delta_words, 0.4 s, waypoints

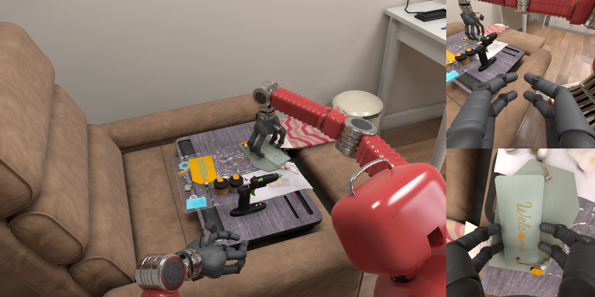R 95 909 1180, 0 100 0, -80 0 -60, 59, tips 18 -37 138, 18 37 138, -18 38 138, -18 -37 138. L -23 761 617, 61 50 62, 71 0 -70, 9, tips 18 13 146, 18 -13 147, -18 -13 147, -18 13 147. Camera 990, -4 60 80, 100 7 0

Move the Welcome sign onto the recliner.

R right 1 down 6 tipaway 0 close 7t500504497i500497499m500497499r500504498 L away 1 close 1t500500500i500500500m500500500r500500500
